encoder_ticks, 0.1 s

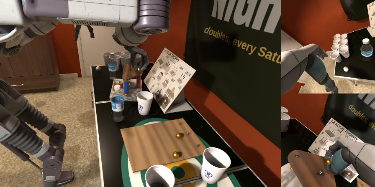R joints 113 12 -112 108 42 -73 103, 637 170 177, 2 1 -100, 99 13 2, 16, tips 20 40 153, 35 73 154, 10 79 155. L joints -15 31 62 143 48 -90 22, 314 580 284, 2 2 -100, -87 -50 -3, 119, tips 21 14 152, 30 -130 154, 6 -130 154. Torso joints 475. Base. Camera 333 -846 624, 26 81 -52, 96 -28 5
3332,2187,770,3274,2523,1220,3224,16,20,40,153,35,73,154,10,79,155,1878,2404,2752,3675,2591,1024,2296,119,21,14,152,30,-130,154,6,-130,154,475,0,0,2048

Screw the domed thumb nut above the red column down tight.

3295,2128,808,3222,2586,1031,3407,1,25,70,141,31,60,149,8,61,147,1876,2402,2750,3675,2589,1026,2294,119,21,14,152,30,-130,154,6,-130,154,477,0,0,2048
